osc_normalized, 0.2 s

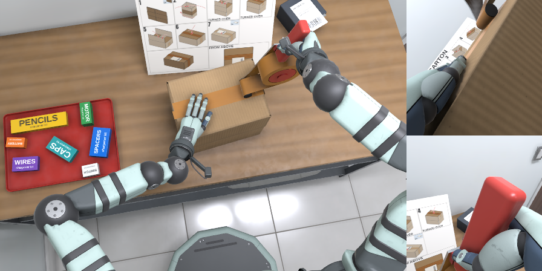R 632 -220 394, 45 44 -77, 60 -79 -10, 13, tips 17 26 104, 18 50 104, 4 53 105, -10 45 101. L 544 14 147, 39 -17 -90, -81 40 -43, 24, tips 44 -88 62, 22 -120 82, 4 -128 86, -15 -121 82. Base. Camera 231 59 1222, 25 -5 -97, -18 -98 1

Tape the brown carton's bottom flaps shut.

[-0.005, 0.140, -0.008, 0.028, 0.004, 0.000, 0.99, -0.009, 0.000, 0.000, 0.000, 0.000, 0.000, 0.000, 0.000, 0.000, 0.000, -0.011, 0.000, -0.045, 0.098, 0.183, 0.005, 0.034, 0.023, 0.56, 0.008, 0.003, 0.002, 0.000, 0.000, 0.000, 0.000, 0.000, 0.000, 0.000, 0.000, 0.000, 0.000, 0.000, 0.000]
